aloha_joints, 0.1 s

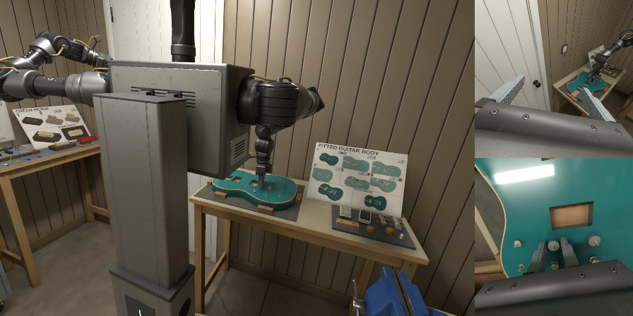R joints 90 9 -127 89 -53 0 -107, 514 -122 923, 1 -1 -100, 99 13 0, 28. L joints 95 115 -57 113 -49 47 -106, 346 530 1435, 75 -59 -29, -66 -71 -25, 110. Torso joints 881. Base. Camera -499 -392 1422, 88 35 -33, 39 -92 6
[1.660, 2.015, -0.990, 1.965, -0.853, 0.815, -1.849, 1.00, 1.573, 0.161, -2.217, 1.553, -0.931, 0.006, -1.872, 0.25, 0.881, 0.000, 0.000, 0.000]

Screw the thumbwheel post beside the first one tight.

[1.659, 2.014, -0.985, 1.964, -0.856, 0.815, -1.848, 1.00, 1.582, 0.160, -2.231, 1.564, -0.915, 0.007, -2.291, 0.25, 0.880, 0.000, 0.000, 0.000]
